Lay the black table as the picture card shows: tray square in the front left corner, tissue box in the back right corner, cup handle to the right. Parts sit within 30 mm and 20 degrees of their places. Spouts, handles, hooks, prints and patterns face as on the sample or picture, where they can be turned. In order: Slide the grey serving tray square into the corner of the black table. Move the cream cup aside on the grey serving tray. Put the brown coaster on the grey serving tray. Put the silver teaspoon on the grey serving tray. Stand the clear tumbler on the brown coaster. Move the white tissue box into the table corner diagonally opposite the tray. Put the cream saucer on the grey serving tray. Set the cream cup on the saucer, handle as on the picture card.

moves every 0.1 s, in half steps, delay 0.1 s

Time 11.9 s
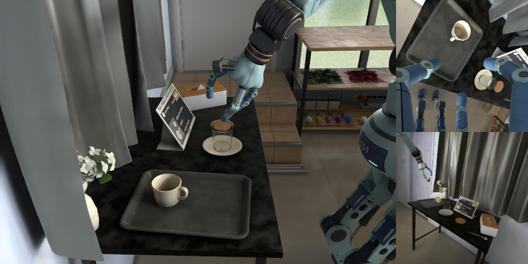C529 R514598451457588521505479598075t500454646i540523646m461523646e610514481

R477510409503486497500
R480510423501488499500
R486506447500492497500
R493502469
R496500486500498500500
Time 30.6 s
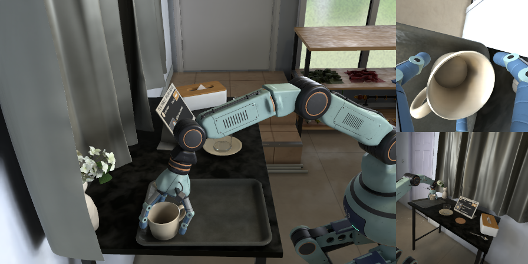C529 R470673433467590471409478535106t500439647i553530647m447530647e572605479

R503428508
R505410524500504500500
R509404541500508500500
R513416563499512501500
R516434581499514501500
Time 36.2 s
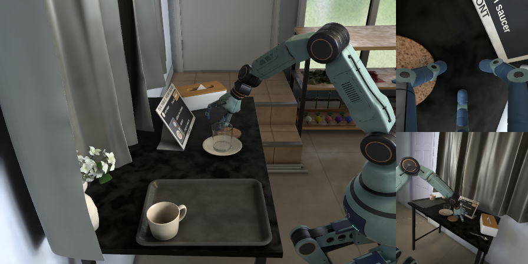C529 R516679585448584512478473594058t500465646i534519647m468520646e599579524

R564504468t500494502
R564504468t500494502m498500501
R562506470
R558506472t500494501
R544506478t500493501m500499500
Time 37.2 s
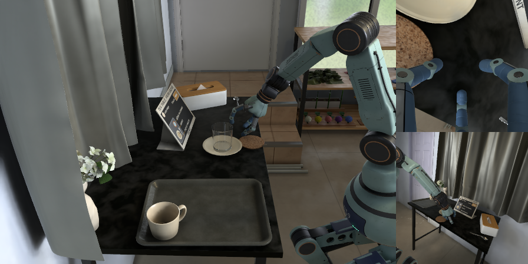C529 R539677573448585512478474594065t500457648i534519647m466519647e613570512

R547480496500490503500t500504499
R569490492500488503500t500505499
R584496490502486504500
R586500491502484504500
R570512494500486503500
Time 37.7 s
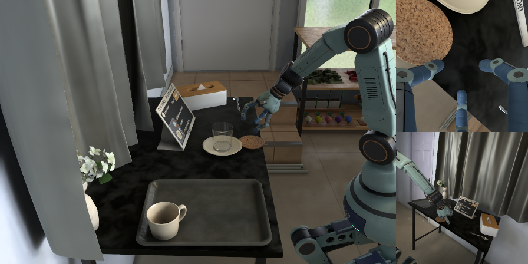C529 R552673571445583507470472591062t500460647i534519647m466519647e619567507

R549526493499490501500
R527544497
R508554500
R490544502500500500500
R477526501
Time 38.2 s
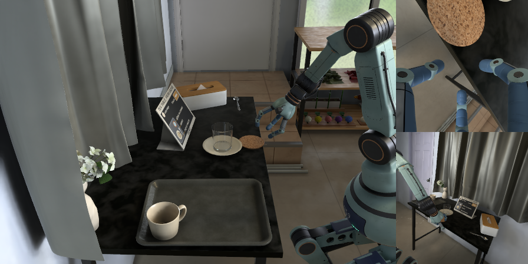C529 R564681570443582503464472589062t500461646i534519647m466519647e619567510

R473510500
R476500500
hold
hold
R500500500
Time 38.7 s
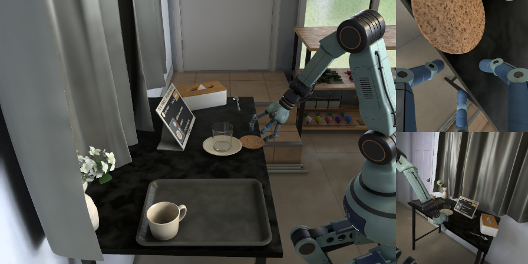C529 R558684570443582503464472589062t500461646i534519647m466519647e616568513

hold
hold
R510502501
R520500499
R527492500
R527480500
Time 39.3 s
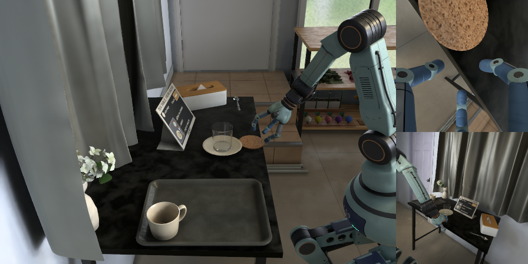C529 R561684570443582503464472589062t500461646i534519647m466519647e616568513

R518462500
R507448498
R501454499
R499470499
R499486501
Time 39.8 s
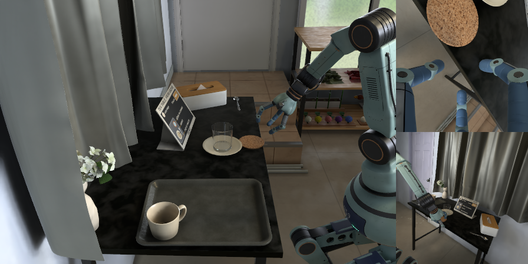C529 R564674569443582503464471589062t500461646i534519647m466519647e621566505

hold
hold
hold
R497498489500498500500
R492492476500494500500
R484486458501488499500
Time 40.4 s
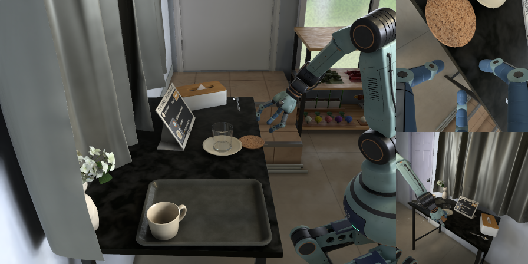C529 R564673569443582503464472589062t500461646i534519647m466519647e622566504

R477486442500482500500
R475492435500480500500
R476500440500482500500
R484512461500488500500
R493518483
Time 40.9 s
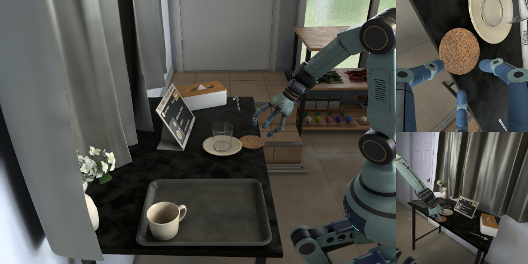C529 R558670555443582495451471582062t500461646i534519647m466519647e626565497

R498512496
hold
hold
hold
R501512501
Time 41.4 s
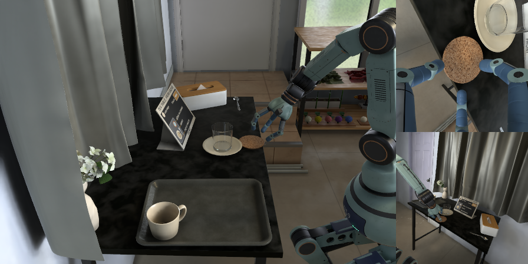C529 R557673552443582494449471581062t500461646i534519647m466519647e626565498

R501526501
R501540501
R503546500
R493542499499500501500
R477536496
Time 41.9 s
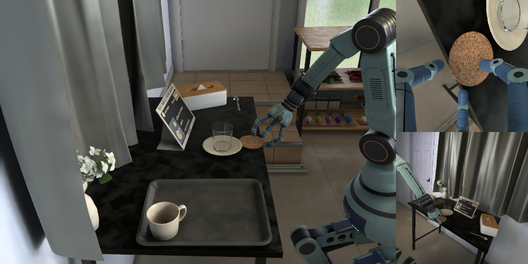C529 R558680553443582495450470581060t500461646i534519647m470521644e622566503

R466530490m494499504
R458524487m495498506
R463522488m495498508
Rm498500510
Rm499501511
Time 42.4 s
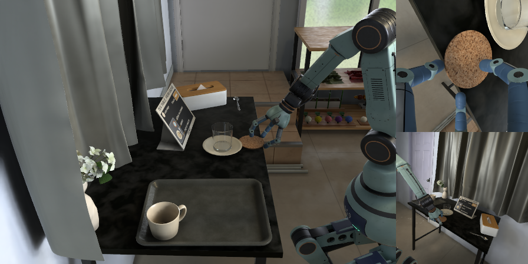C529 R556681553444583499452468582061t500461646i534519647m466516638e621566503

Rm500502512
R477524487t500493500i506504500m490509513
R495504490490490502500t500481500i517510500m481515511
R511484494493486499500t500470500i526515500m471521508
R504482498498482496500t500475500i525515500m465525501
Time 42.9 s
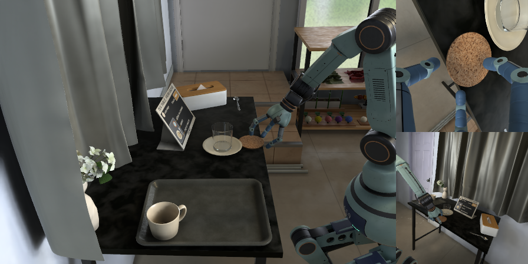C529 R557679552445583498450468580078t500449647i543525647m464518647e623566501

R496484502505478494500t500485500m466523494
R491486498511474491500t500490499m490506496
R490486499516472488500t500494500m502498499
R490488499516472485500m507495501
R489492498516470485500t500501500
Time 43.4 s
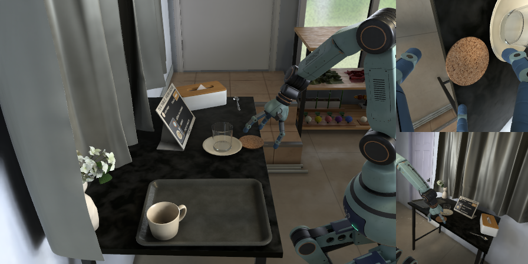C529 R556675552454588495431467564134t500425647i564537647m433539646e624565500

R489494498515470486500
R489494498515470486500t500501500
R489494498515470486500m500499500
R487496499513470485500
R489498498512470484500
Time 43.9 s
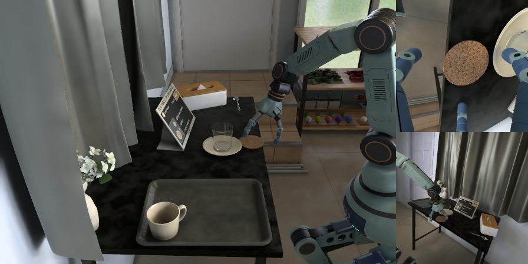C529 R553673552467594496412471537132t500426647i564537647m436537647e623566501

R489498498512468484500
R489498498511468485500
R489498498511468485500
R487498499508468485500
R487498499506468484500
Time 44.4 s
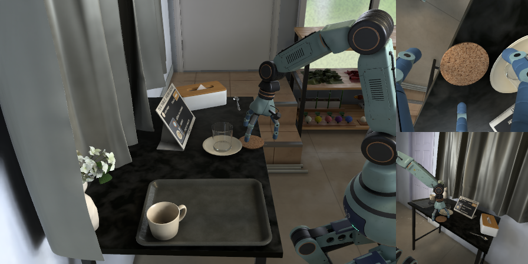C529 R550673551483598498402483506132t500425647i564537647m436537647e619567504

R489500498506468484500
R489500498505468486500
R489500498504472487500
R490500499504478490500
R496500499502484491500
